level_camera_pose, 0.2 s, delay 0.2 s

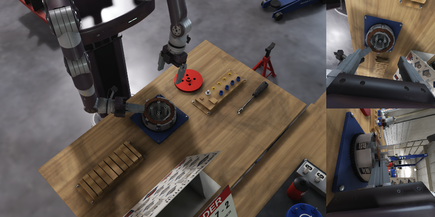R -123 1244 859, 99 16 -1, 16 -99 0, 2. L 4 1062 908, -19 96 -19, 71 0 -71, 94. Base. Camera 2173, -2 82 57, 100 2 0
R469811465599516499516401500002 L501766477481596481571500429094 B500500500

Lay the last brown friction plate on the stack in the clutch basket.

R469811465599516499516401500017 L501766477481596481571501429094
